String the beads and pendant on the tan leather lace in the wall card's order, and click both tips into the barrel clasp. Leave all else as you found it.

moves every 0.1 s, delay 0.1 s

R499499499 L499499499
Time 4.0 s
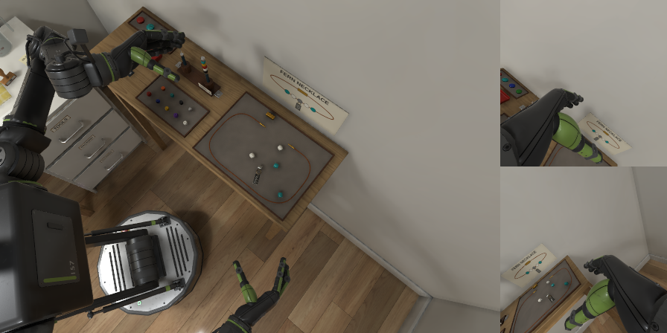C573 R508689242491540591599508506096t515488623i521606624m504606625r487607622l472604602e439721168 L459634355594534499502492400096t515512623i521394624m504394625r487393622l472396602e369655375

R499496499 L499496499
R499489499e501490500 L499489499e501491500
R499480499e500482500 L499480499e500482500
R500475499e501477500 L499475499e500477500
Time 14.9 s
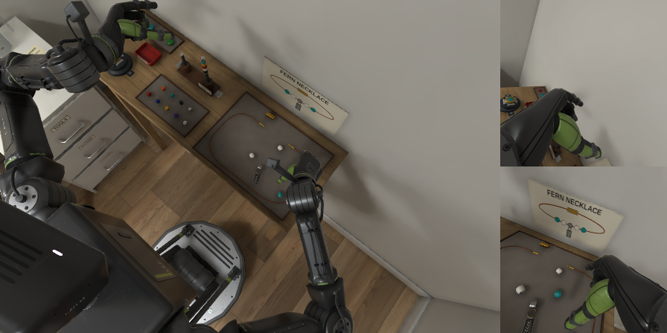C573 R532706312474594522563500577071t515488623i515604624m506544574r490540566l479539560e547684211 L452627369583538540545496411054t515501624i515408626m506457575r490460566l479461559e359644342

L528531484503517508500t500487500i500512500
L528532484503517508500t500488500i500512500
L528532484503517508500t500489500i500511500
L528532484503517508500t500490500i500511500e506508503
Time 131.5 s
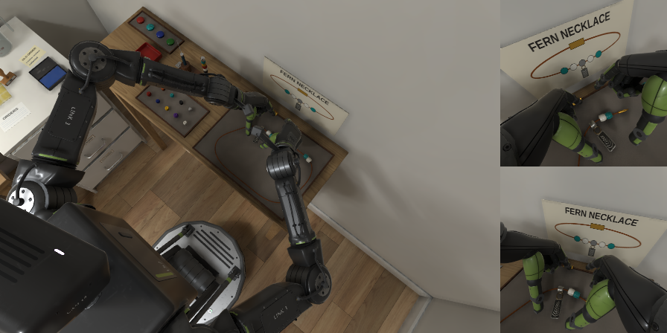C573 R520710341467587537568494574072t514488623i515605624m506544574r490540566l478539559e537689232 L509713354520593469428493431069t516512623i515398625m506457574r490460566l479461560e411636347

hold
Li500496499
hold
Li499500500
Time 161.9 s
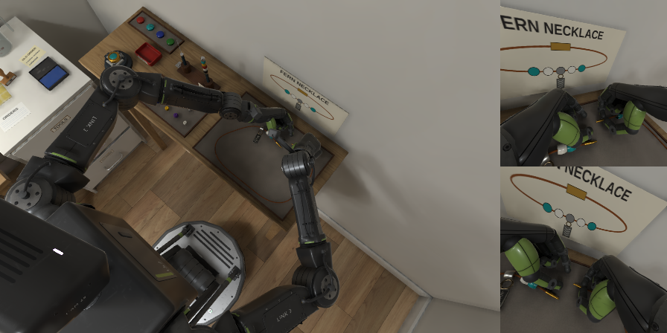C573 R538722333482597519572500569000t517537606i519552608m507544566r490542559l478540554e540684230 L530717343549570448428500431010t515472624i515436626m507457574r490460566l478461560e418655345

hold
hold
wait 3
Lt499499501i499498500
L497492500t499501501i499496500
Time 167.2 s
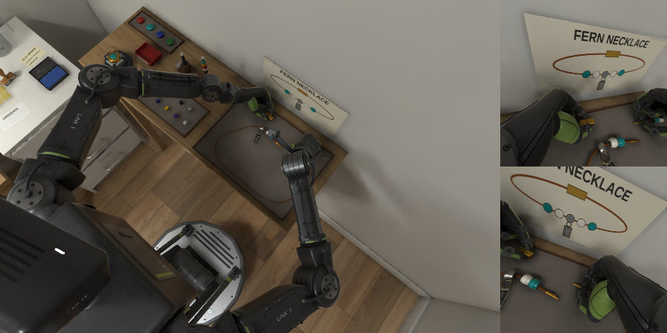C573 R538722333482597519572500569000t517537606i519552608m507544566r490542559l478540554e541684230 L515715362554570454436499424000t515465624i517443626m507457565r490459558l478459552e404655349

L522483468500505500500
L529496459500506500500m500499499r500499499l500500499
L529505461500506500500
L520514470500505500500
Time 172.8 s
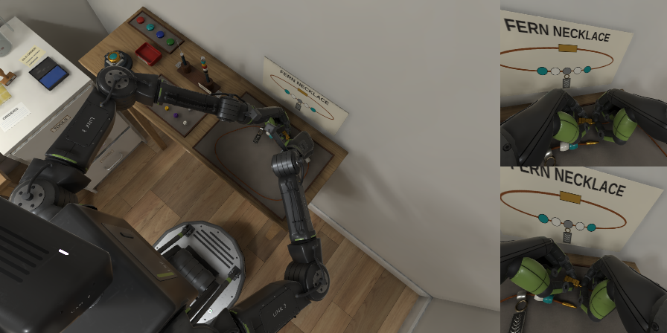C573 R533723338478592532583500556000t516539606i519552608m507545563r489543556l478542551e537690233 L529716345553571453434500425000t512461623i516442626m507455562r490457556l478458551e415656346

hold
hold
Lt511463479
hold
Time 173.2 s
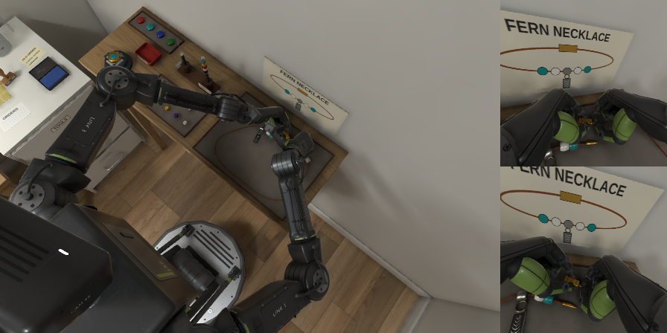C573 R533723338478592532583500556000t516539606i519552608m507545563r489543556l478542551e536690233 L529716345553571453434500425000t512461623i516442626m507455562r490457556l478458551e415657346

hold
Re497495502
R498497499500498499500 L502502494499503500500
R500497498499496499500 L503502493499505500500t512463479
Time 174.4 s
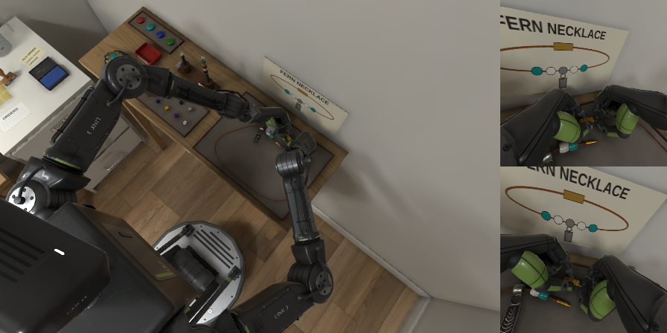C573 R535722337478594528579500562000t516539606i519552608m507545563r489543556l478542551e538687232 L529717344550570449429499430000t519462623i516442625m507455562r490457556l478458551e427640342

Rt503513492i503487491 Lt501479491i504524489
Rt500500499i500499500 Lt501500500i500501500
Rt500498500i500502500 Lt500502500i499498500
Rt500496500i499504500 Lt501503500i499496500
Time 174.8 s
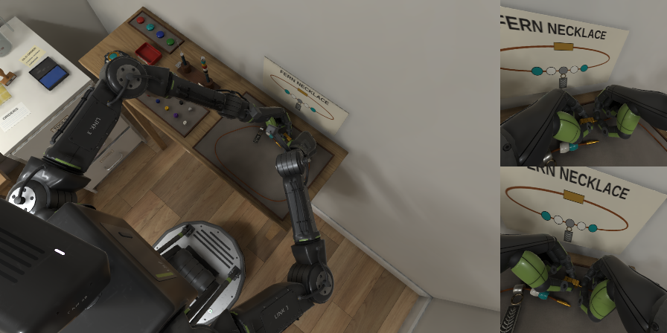C573 R534722337478594528579500562000t516538606i519553609m507545563r489543556l478542551e538687232 L529717344550570449429499429002t519465624i516441626m507455562r490457556l478458551e427640342

Rt501491501i499510499m500500502r500499502l500499501 Lt500505500i499494500m500500502r500501502l500501501
Rt501494500i499510499m500497504r501497503l501497503 Lt498506500i499494499m500503504r500500504l501502505
Rt501498500i499505499m500500506r500498506l500499504 Lt496504500i498494499m500501505r500502505l500501504
Rt501501500i500501500m500500506r500499504l500499503 Lm499501508r500501503l501502504
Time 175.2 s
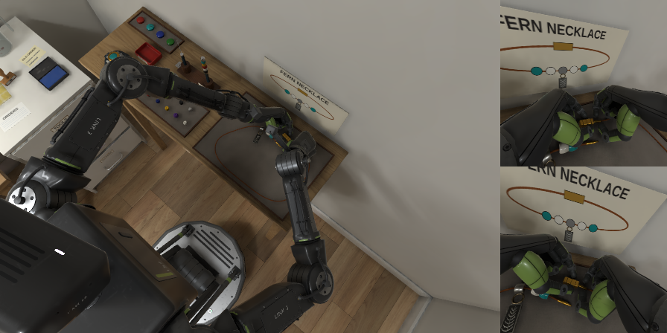C573 R534722337478594528579500562007t517531606i518562608m507544566r490541558l478540553e538687232 L530717344550570449429499429009t518470624i516436625m507457566r490458559l479460554e427640342

R499493499i500499500m500500506l500501504 L498495498r500500502l500501504
R499482499m500500502r500500502l501499504 L498487499t499500501i499498501m500500505r500500502l501501504e498492500
R499474499m499500502r500500502 L499481498i500501501r500500502l500500502e499487499
R499475499m499500502r500500502l501499502 L499481498i501503500r500500502l500500502e501484497
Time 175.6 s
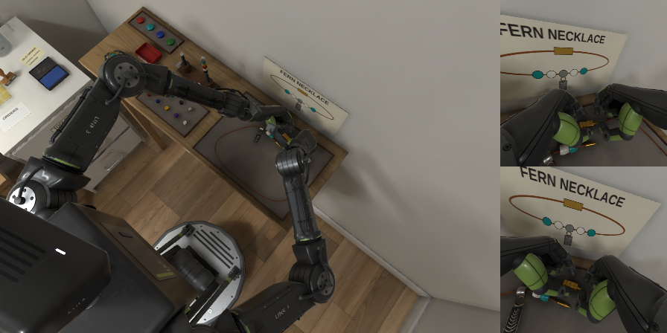C573 R534718337478593528579500562006t517532606i518562608m507544572r490540563l478540558e539686232 L529714344550570449429499429012t515471624i515432625m506457573r490459563l479461558e426639342

R499482499m500500502r500500502 L498487498m500499501r500500502e503488497
Rm500500501r500500502 L498494498i500502500e503495498
Rr500500502 Lr500501501
Lr500501501
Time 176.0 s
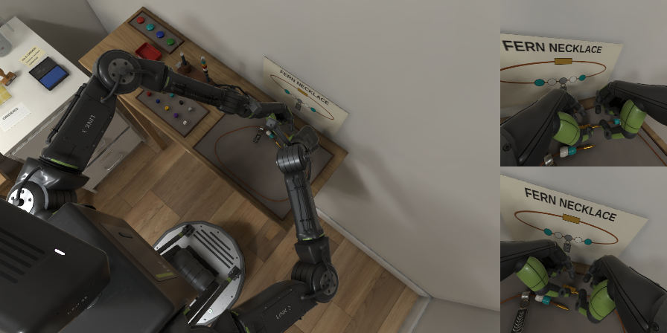C573 R534712336478594528579500562005t517532606i518562608m506544574r490540566l479539559e540683233 L529710344550570449429499429011t515471625i515435625m507456574r490459565l478461560e426634342

Li500501500
Lt500501500i500499501
R499498499 Lt500510501i499488502
Lt500524501i499474501
Lt500534499i500466498
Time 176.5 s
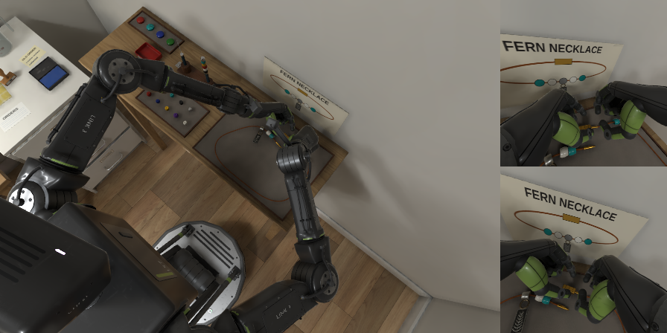C573 R534712337478594528579500562005t517532606i518562608m506544574r490540566l479539559e540683233 L529709344550570449429499429028t515482626i514421628m507456574r490460566l478461560e426634342

Lt500530497i501473496
hold
hold
hold
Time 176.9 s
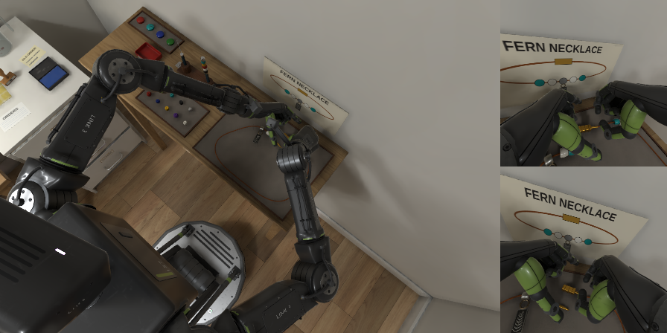C573 R534712337478594528579500562005t517532606i518562608m506544574r490540566l479539559e540683233 L529709344550570449429499429069t515511623i515397625m507456574r490460566l478461560e426634342

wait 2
Rt500498502i499502503
Rt501490511i498512513
Rt500475517i496529517
Rt501464514i498533511
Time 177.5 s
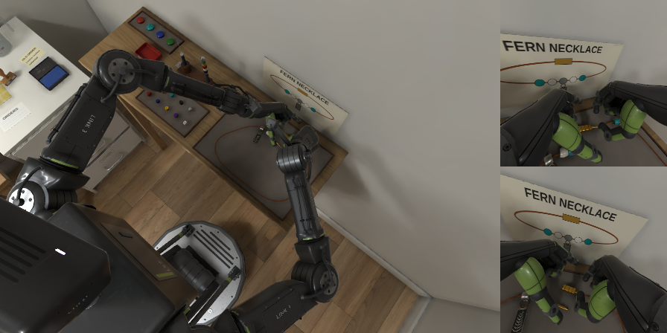C573 R534712337478594528579500562017t518526614i516571618m506544574r490540566l479539559e540683233 L529710344550570449429499429070t515512623i515397624m507456574r490460566l478461560e426634342

Rt499468505i500525502
Rt497481499i501514498
hold
hold
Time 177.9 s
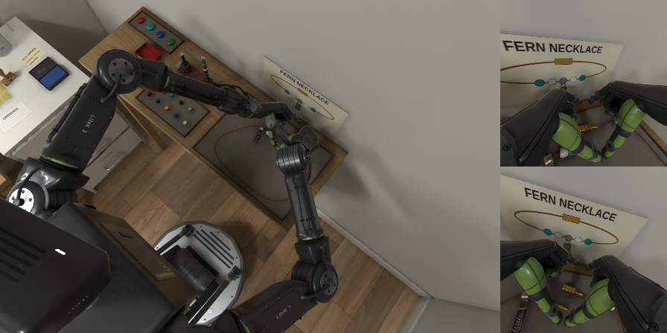C573 R534712337478594528579500562070t516489624i515604624m506544574r490540566l479539559e540683233 L529709344550570449429499429070t515512623i515397624m507456574r490460566l478461560e426634342

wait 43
R499497499501500501500t500506501i500488502 L499498498502500501500t500488501i500507501
R499495499503500502500t500511501i500482502 L499496498503499502500t500484500i500512501
R498495498504500503500t500515501i500485501 L499495498503499502500t500486497i500511500
R497497498504499503500t500512500i500489500 L498496497502499503500t500489491i500506498
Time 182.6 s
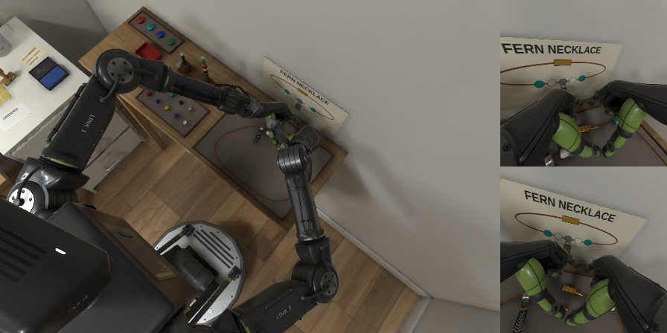C573 R534711337477593529579500562059t515494624i515593626m506544574r490540566l479539559e540684233 L530709344549572451430500429056t515501624i515405627m507456574r490460566l478461560e425635342

R498498498504499503500t500512500i500489500 L499496497502499503500t501488484i500508488
R499498498504499503500t500512500i500489500 L499496497503499502500t501489486i501511482
R498498499504499503500t500512500i500489500 L498497498503499502500t501489492i501509485
R496499499504499503500t500510500i500489500 L498497499503499503500t501490497i501509493
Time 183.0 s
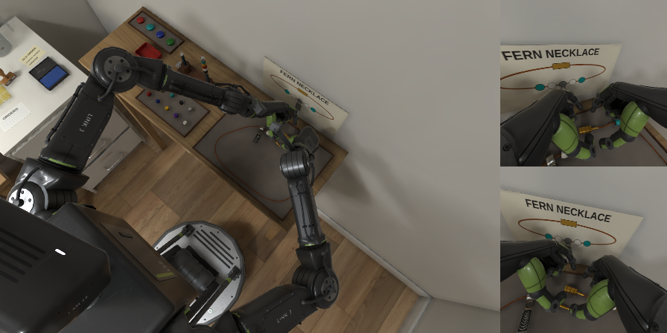C573 R534710336472590534578500563035t515511625i515578626m506544574r490540566l479539559e540685230 L530708344547576454431500428032t516485609i516420614m507456574r490460566l478461560e424634342

R497499499504500503500t500509500i500494500 L499496498503499503500t501489499i501510499
R498499498505500504500t500505500 L499496497503499502500i501512500e498502501
R498500498505499504500t501509498i502487497m500500499r500500499l500500499 L498496498502499502500t500495500i501507500e497504502
R498500499504499503500t500503500i500498500m500500501r500501500l500500501 L498496499502499503500i500505500e499503501
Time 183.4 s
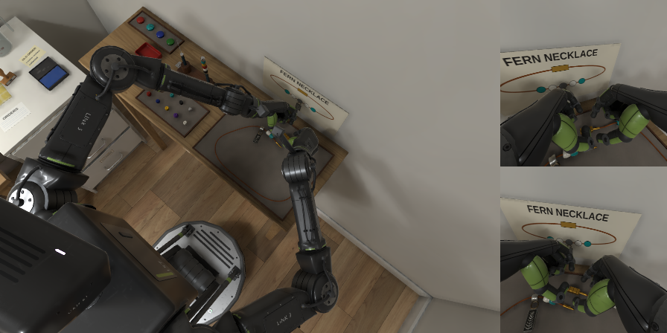C573 R532710336467586540577500563020t515522625i515569626m506544574r490540566l479539559e540687227 L529707344545579458432500427013t517472606i517432608m507456574r490460566l478461560e424633342

R498499499504499503500t500511498i501489497m500500499r500500499l500500499 L499496499503499503500t500502500i501503499
R497499499504499503500t502524492i503479491m500500497r500500497l501501498 L499497498503498502500t500496497i502511495m500500498r500500498l501500498
R497500499504499503500t499498501i499505501m500500501r500500501l501500500 L499496498503498502500t500498500i500501500m499500500r500500501l501500500e501502500
R498499498504499503500t499490503m500500502l500500501 L498496498503499503500t500496499i500503500r499500500l501500500e500501500
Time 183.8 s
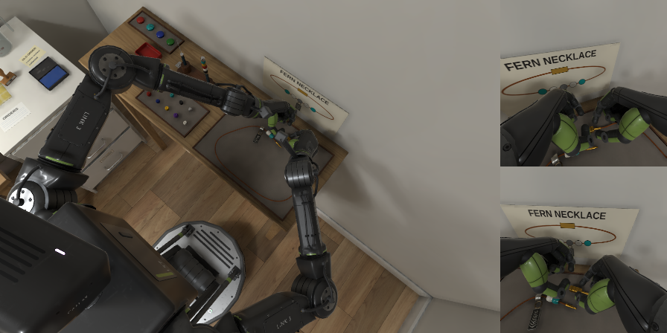C573 R531710336462581545576500565000t516539621i517551620m506544572r490540564l479539558e540690224 L529705344542583463434500425005t517469605i519442605m507456573r490460565l479461559e423634343

R498500498504500503500r500500502 L498496498503499503500t500500501i499496502m500500501r500500501l500500501e502499499
R497500499505500503500 L499496499502499502500
R497500499505499504500 L500496499502499502500
R498500499504499504500t500499500 L499496499503499503500
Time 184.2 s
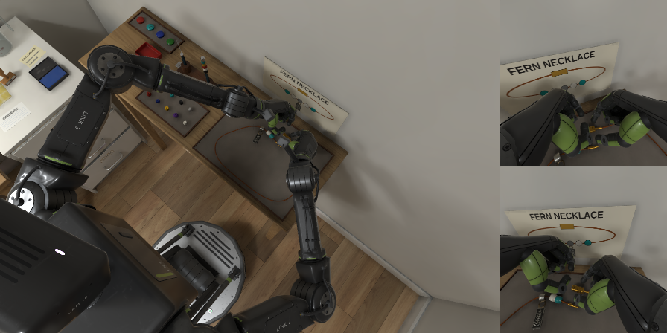C573 R531711336458577549576500565013t515527624i515567625m506544574r490540566l478539559e540691222 L529704344540585466435500424005t517468606i518439607m506456574r490460566l479461560e423633343

R498500499504499503500 L499496499503499503500
R498499499504499503500 L499496499502499502500
R498499498 L499497499501499501500
R499499499 L499498499501500501500
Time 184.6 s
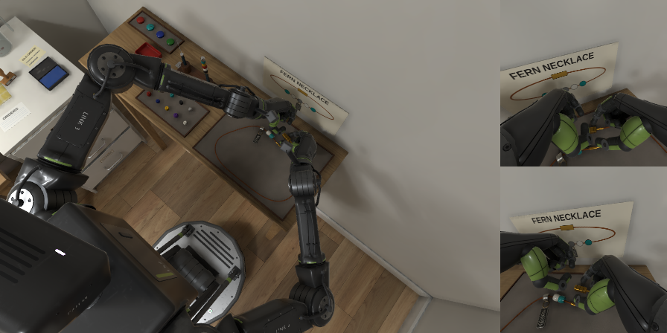C573 R530711336454571552575500566014t515526624i515567625m506544574r490540566l478539559e539693219 L529703344537588470436500423006t517468606i518438607m506456574r490460566l479461560e425631342

hold
hold
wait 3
R498499500 L498499500
hold
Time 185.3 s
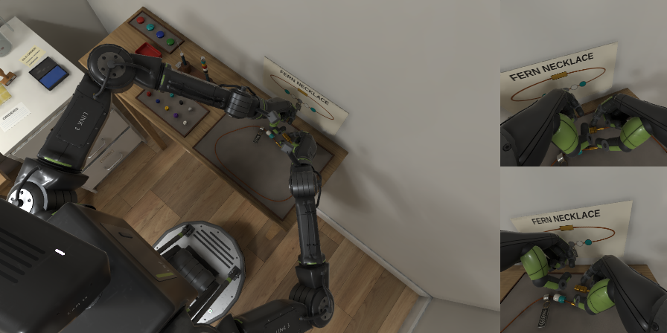C573 R530711336453571553575500566014t515526624i515567625m506544574r490540566l478539559e539693219 L529703344536589470436500423006t517468606i518438607m506456574r490460566l479461560e425631341

hold
hold
R500504505501501500500
R501509511501502500500
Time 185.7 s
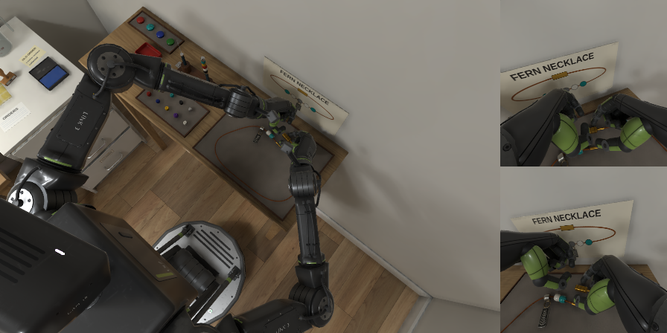C573 R530712337453571553575500566014t515526624i515567625m506544574r490540566l478539559e538694220 L529703344536589470436500423006t517468606i518438607m506456574r490460566l479461560e425631341

R501514511500502500500
R500514507
R499512502500501500500
R499508500
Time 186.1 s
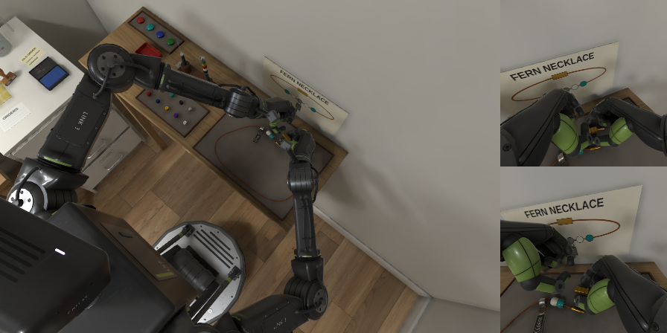C573 R530718341454570554576500565014t515526624i515567625m506544574r490540566l478539559e536696222 L529703345536588470436500423006t517468606i518438607m506456574r490460566l479461560e425631341

hold
hold
hold
Rt499505500i500495500
hold
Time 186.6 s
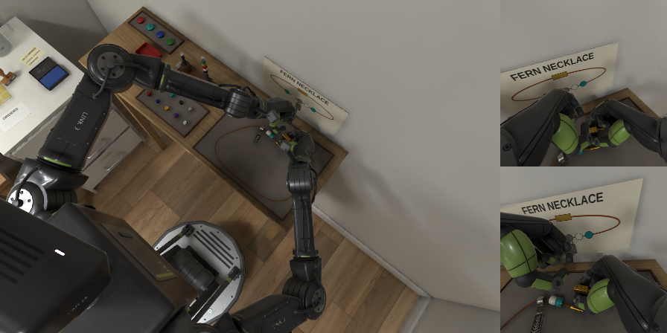C573 R530719341454570554577500564013t516527625i515566626m506544574r490540566l478539559e535696222 L529703344536588470436500423006t517468606i518438607m506456574r490460566l479461560e425631341

Rt499505500i500494500
Rt499505500i500494500
Rt499505500i501494500
Rt499505500i501494500
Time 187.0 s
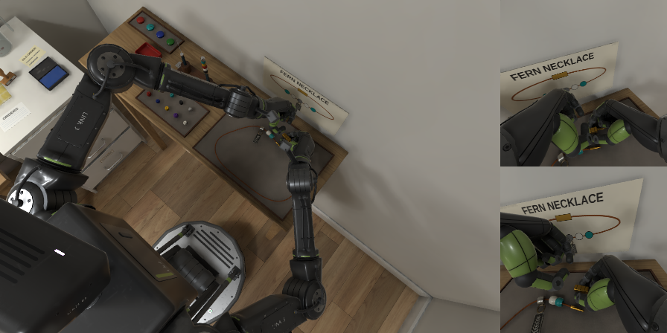C573 R530719341454570554577500564004t516532625i516559626m506544574r490540566l478539559e535696222 L529703345536588470436500423006t517468606i518438607m506456574r490460566l479461560e425631341

Rt499502499i500497499
Rt500508497i501492497m500500499r500500499
Rt500514495i502487495m500500497r500500497l501500497
Rt500511497i502491497
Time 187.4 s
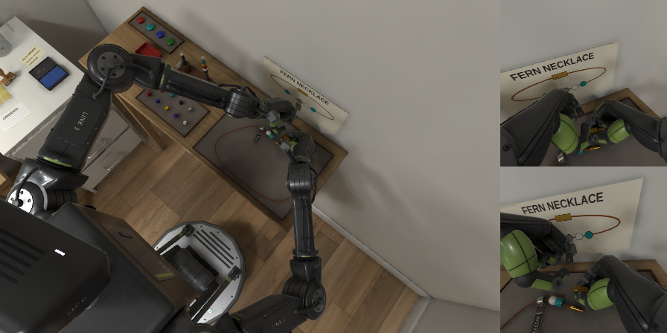C573 R530719341454570554577500564001t516534624i516557626m506544573r490540565l479539558e535696222 L529703345536588470436500423006t517468606i518438607m506456574r490460566l479461560e425631341

Rt500508498i501493498m500500497r500500497
Rm500500497r500500497l501500498
R499497499i501492497m500500497r500500497l500500498
R499486496501500500500m500500497r500500497l500500498
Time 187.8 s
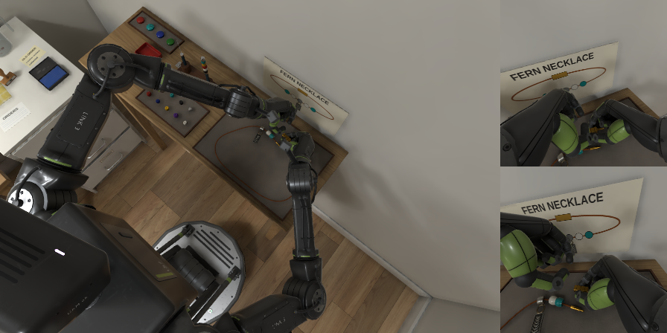C573 R530719341454570554577500564002t516534624i516557626m506544570r490540562l479539556e535696222 L529703344536589470436500423006t517468606i518438607m506456574r490460566l479461560e425631341

R500475491503501500500m500500497r500500497l500501498 L498501498
R500478476508503502500 L494507493503497503500
R499488464512504504500m500500497r500501498l500501498e501511457 L490515487505495507500
R499495463512504503500t500509497m500500497 L489519482507494509500
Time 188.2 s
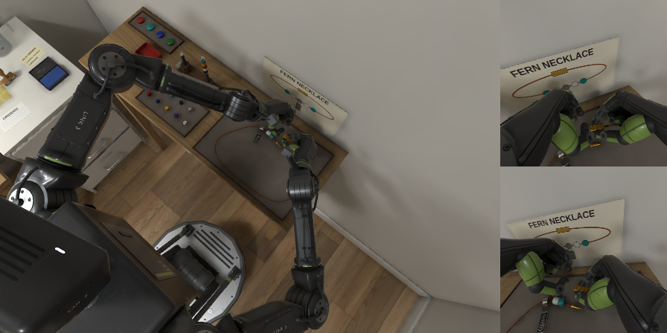C573 R530711334455565561579497562002t516534625i516557625m506544566r490540559l479540553e537697217 L527706343534590473438500422006t517468606i518438607m506456574r490460566l479461560e425631341

R499498472509503502500t501511497i502490497l500501499 L489521482507494509500
R499500485505501502500t501513496i502488496m500501498r499501499l500501499 L490519486506494508500
Rt501510497i502490497 L492514491505495506500e511510496
Rt501507498i501492497r500501499 L495507495503498504500e503510500
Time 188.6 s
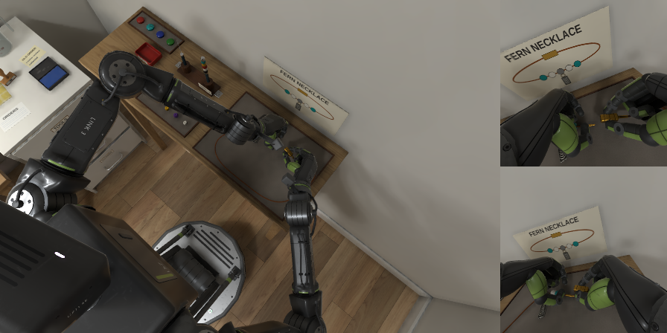C573 R531710324455556569581492558002t516534624i516557626m506545563r490541557l478541551e535701202 L523714337524596485445500416006t517468606i518438607m506456574r490460566l479461560e431632339

Rr500502499 L497502498e501504500
Le500501500
Rt501508498
hold
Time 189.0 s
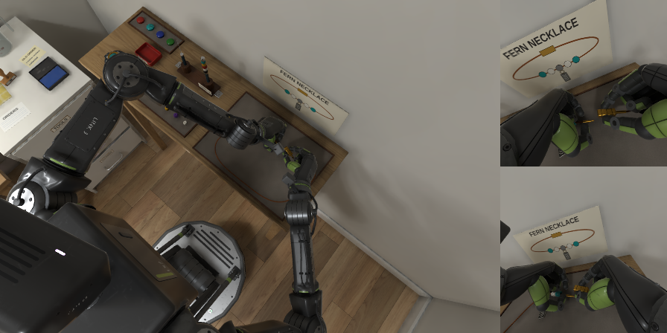C573 R530710325455556569581493559002t516534624i516557625m506545563r490543556l478542551e535701202 L522716336522597486446500416006t517468606i518438607m506456574r490460566l479461560e432634339

hold
hold
hold
hold
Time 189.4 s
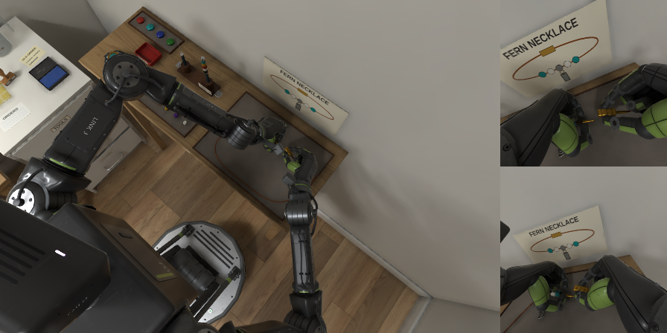C573 R531710325455556569581493559002t516534625i516557625m506545563r490543556l478542551e535701202 L522716336522597486446500416006t517468606i518438607m506456574r490460566l479461560e432634339

L499501502500506500500
L500504504500512500500
L500505505499515499500
L500505505499515499500
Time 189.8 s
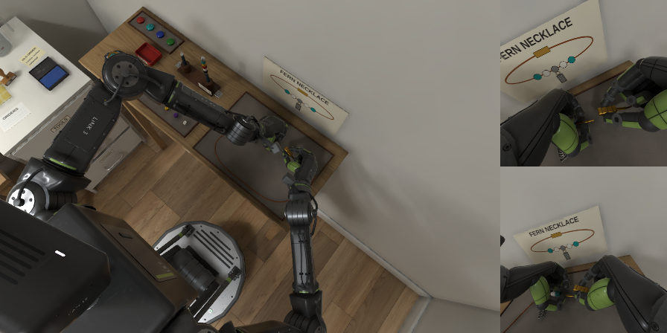C573 R531710325455556569581493559002t516534625i516557625m506545563r490543556l478542551e535701202 L523717337520597484437500423006t517468606i518438607m506456574r490460566l479461560e431635339

L500507505500512500500
L500509503500509500500
L499508500500506500500e499511502
L499505500e496512503
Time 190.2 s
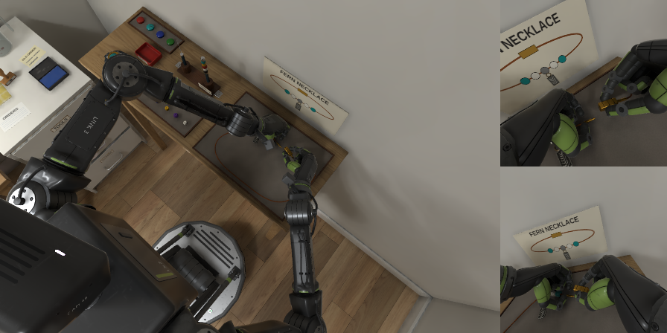C573 R531710325455556569581493559002t516534625i516557625m506545563r490543556l478542551e535701202 L523721339517597480424499435006t517468606i518438607m506456574r490460566l479461560e429639341

L499503500e500509501
hold
Li500499501
hold
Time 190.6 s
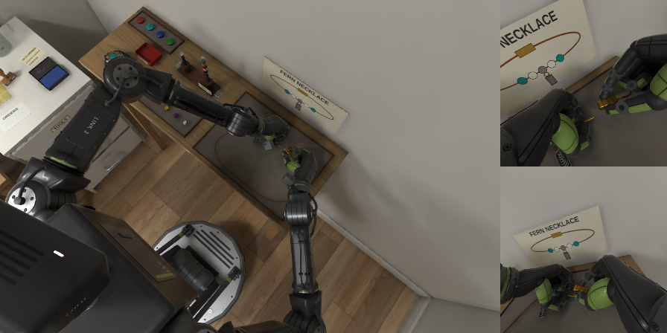C573 R530710325455556569581493559002t516534625i516557625m506545563r490543556l478542551e535701202 L523721339517597480424500435006t517468606i518438607m506456574r490460566l479461560e428641341

R499499500 Lt500501501
hold
hold
Li499498502
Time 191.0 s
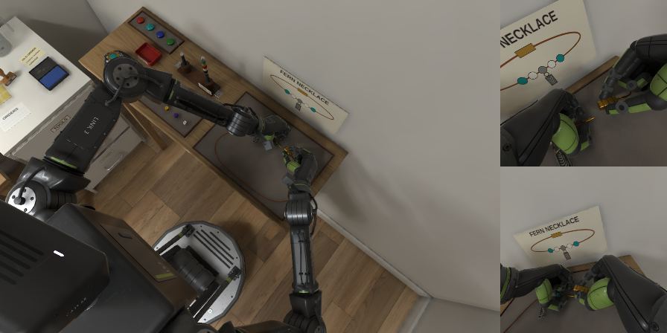C573 R530710325455556569581493559002t516534625i516557625m506545563r490543556l478542551e535701202 L523721339517597480424500435006t518468606i518439607m506456574r490460566l479461560e428641341

Ri501493498m500499501 Lt500496501i500504501
Ri501494498r500499501l500500501
Rt502507498 Lt500496500i501505500
Ri501494498m500500501 Li501505500
Rt501506498r500500501l501499501 Lt499498500i500505500
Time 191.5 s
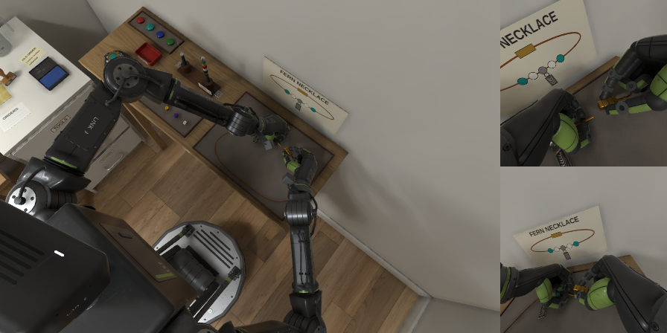C573 R530710325455556569581493559002t517534624i516557626m506544564r490542557l478542552e535701202 L523721339517597480424500435000t518464606i519444608m506456574r490460566l479461560e428641341

Rm500500502 Li500504500
Ri501494498r500500501 Lt500501500i500501500
Rt500505499l500500501 Lt500499499i500503499m500500499r500500499l500500499
Lt500498499m500500497r500500497l501500497
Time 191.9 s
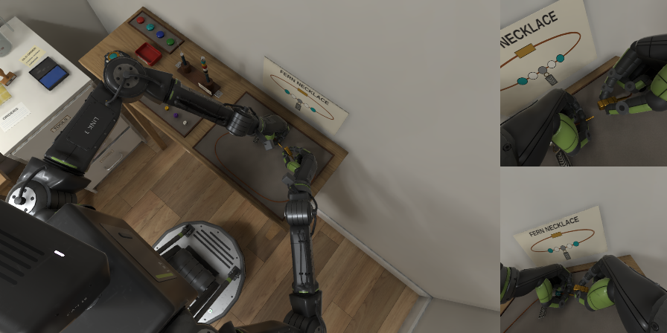C573 R530710325455556569581493559002t517534624i516557625m506544566r490542558l479541553e535701202 L523721339517597480424500435000t518463606i519447607m506456574r490460566l479461560e428641341

Rr500500501 Lm500500497
R499500500499500499500i500495499 L497501499t500497499i500504499m500500497r500500497l501500497
R499507502494499498500 L497498499500500500500t500496498i501504498m500500497r500500497l500500497
R498515505489497497500 L497496500500501500500t500495498i501505498m500500497r500500497
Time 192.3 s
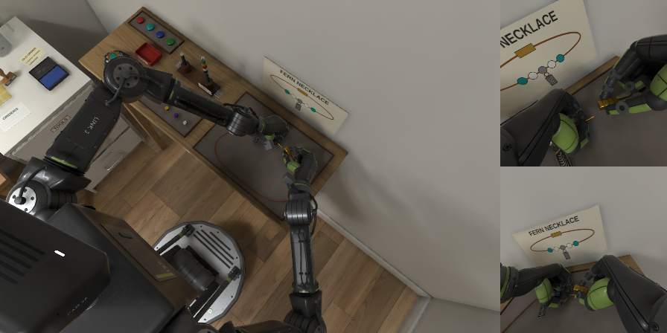C573 R531712325455559567580494559002t517534625i516558626m506544566r490542559l478541554e536700203 L523721339517597480424500435000t518463606i519448607m507456569r490460562l479461556e428641341

R498517506487496497500 L498495500m500500497r500500497l500499498
R499515504489497497500 Lt500497499i500503499m500500497l501499498
R499508502493499498500 L499498499i500502499r500499499l500499499
Rt499506498i501493498m500500501 Lr499498499
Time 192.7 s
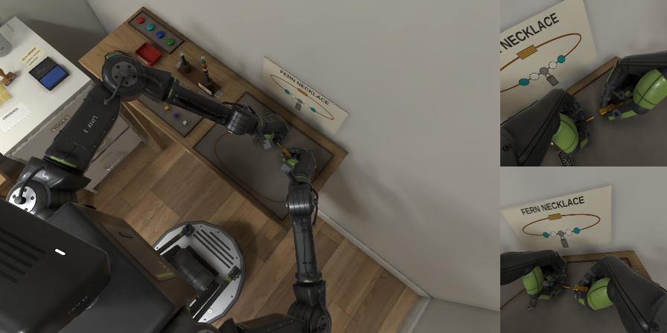C573 R530719327455570556578500563002t517534625i516557626m506544566r490542559l478541554e538698208 L523721339517597480423500436000t517463606i519448608m507456566r491460559l479460553e427640342

Lm500500501r499499500
hold
hold
hold
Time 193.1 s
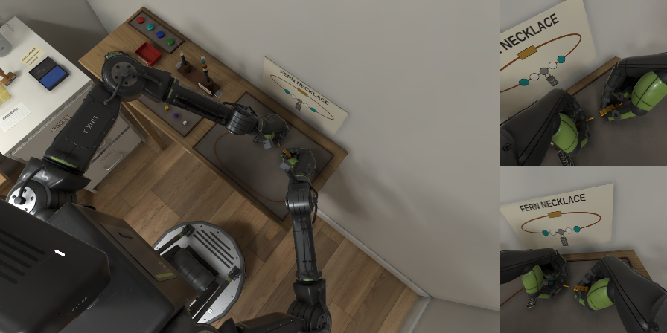C573 R530719327455571555578500563002t516534624i516557626m506544567r490542559l478541554e538697209 L523720339517597480423500436000t517463606i519448608m507456567r490459559l478460553e428640342

hold
hold
hold
hold
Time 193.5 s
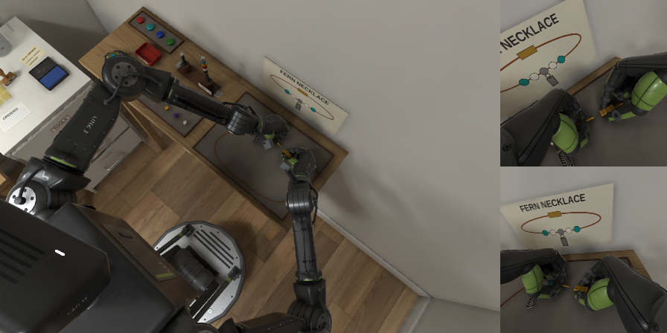C573 R530719327455571555578500563002t516534624i516557626m506544567r490542559l478541554e538697209 L523720339517597480423500436000t517463606i519448608m507456567r490459559l478460553e428640342

hold
hold
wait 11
Lt501498499r500500501
hold
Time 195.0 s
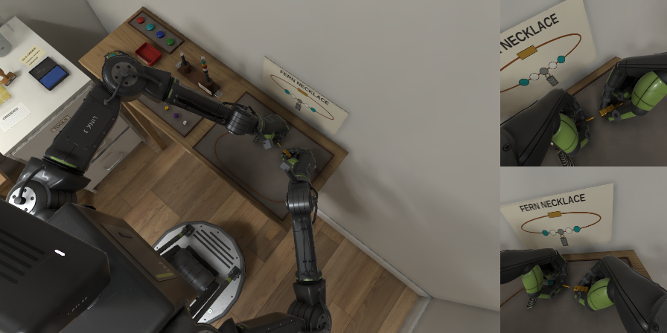C573 R530719327455571555578500563002t516534624i516557626m506544567r490542559l478541554e538697209 L523720339517597480423500436000t517463606i519448608m507456567r490459559l478460553e428640342

hold
hold
hold
hold
